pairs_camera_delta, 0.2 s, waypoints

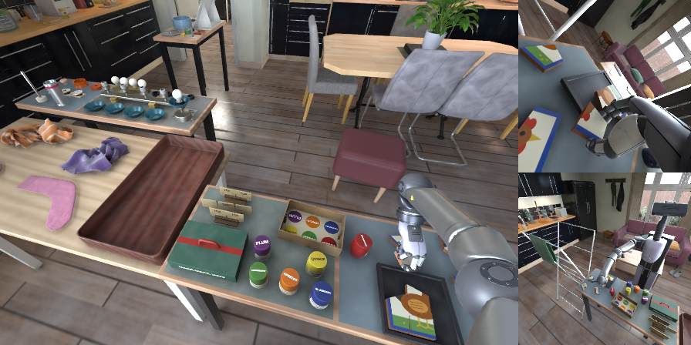R 391 228 619, 0 70 72, -5 72 -70, 35, tips 12 15 104, 20 64 105, 6 63 105, -8 35 48. Base. Camera 1501, 0 -70 -71

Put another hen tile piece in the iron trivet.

position x=+15 y=+21 z=-19 rotation rx=-0.5 ry=+12.5 rz=+12.9 grip=-15 thumb thumb_x=+2 thumb_y=+14 thumb_z=-2 index index_x=-1 index_y=-9 index_z=-1 middle middle_x=+0 middle_y=-7 middle_z=-2 ring ring_x=+0 ring_y=+1 ring_z=-1
